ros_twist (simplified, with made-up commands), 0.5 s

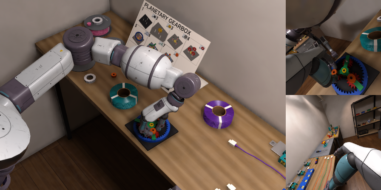R 647 -413 274, 77 14 -62, 16 -99 -2, 119, tips 21 -14 152, 30 130 154, 6 130 155. L 698 139 54, 0 -2 -100, 100 -6 1, 18, tips 23 -39 152, 34 -79 154, 9 -77 154. Base. Camera 318 -625 1143, 27 63 -72, 92 -39 0

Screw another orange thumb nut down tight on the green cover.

right_twist: {linear: {x: 0.000, y: 0.000, z: 0.000}, angular: {x: 0.00, y: 0.00, z: 0.00}}
right_gripper: {position: 0.119}
right_thumb: {thumb_x: 0.000, thumb_y: 0.000, thumb_z: 0.000}
right_index: {index_x: 0.000, index_y: 0.000, index_z: 0.000}
right_middle: {middle_x: 0.000, middle_y: 0.000, middle_z: 0.000}
left_twist: {linear: {x: -0.001, y: 0.003, z: 0.011}, angular: {x: -0.01, y: 0.00, z: 1.46}}
left_gripper: {position: 0.027}
left_thumb: {thumb_x: 0.000, thumb_y: 0.012, thumb_z: 0.001}
left_index: {index_x: 0.000, index_y: -0.010, index_z: 0.000}
left_middle: {middle_x: 0.000, middle_y: -0.011, middle_z: 0.000}
cmd_vel: {linear: {x: 0.000, y: 0.000}, angular: {z: 0.000}}
